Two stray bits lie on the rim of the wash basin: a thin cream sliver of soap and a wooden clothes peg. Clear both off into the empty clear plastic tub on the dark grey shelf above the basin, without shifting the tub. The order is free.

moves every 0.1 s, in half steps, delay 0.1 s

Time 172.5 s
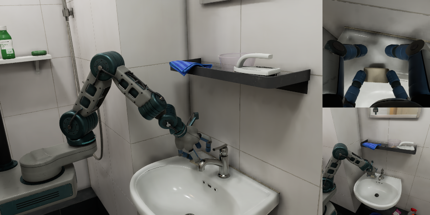C516 R531630528549577541504545411060t500464657i535500657m500544660r456500660e449530506

R500482500m500468488r531500488e498482501
R500466500m500466487r533500487e500466500
R500458500m500465486r534500486e500458500
R500462500m500464485r535500485e500460500
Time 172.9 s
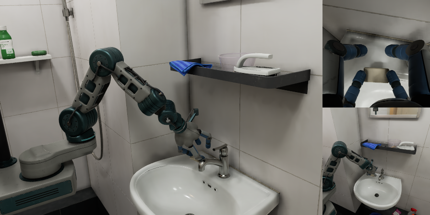C516 R531625528549577541504545411060t500464657i535500657m500544660r456500660e449527506

R500472500m500463484r537500484e502468499
Rm500461483r538500483
Rm500460482r539500483
Rm500459481r541500482
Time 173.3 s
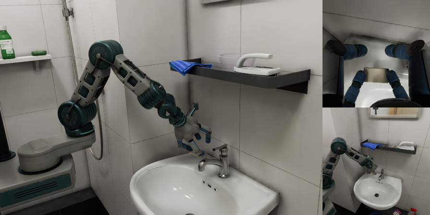C516 R531620528549577541504545411060t500464657i535500657m500544660r456500659e449521506

Rr542500481
Rm500458480r543500480
Rt500502500i498500500m500466486r533500486
R495492487501506497500t500503499i496500499m500482494r518500494
R486478467500514496500t500506498i491500497
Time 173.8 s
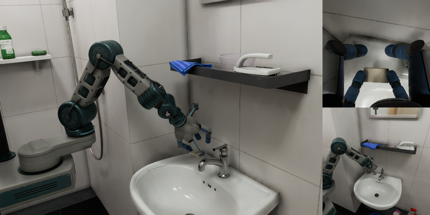C516 R531620527549577541503545411059t500465657i534500657m500543659r456500659e449521506

R475462445502522495500t500509497i486500495m500478493r522500493
R468452429501528493500t500508497i487500495m500477493r523500493
R468446418503532492500t500505498i492500497
R468442418503532492500
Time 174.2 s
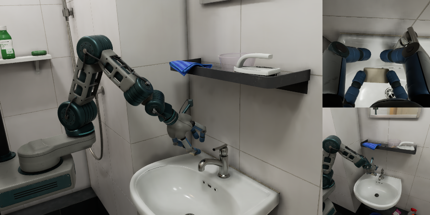C516 R526611515559574532490546412050t500474654i521500653m500544659r456500659e440516506

R471440419503534492500
R471438421503536492500
R475434424503536492500
R476430428501536493500
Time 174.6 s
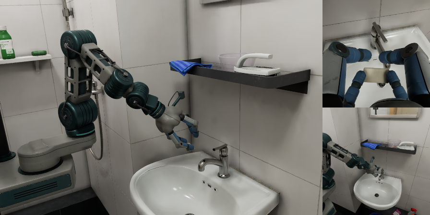C516 R519598497570569518472550418049t500475654i520500652m500544659r456500659e426511508

R480426430501536493500
R484424435502534490500
R488418440501528493500
R491414443500520496500
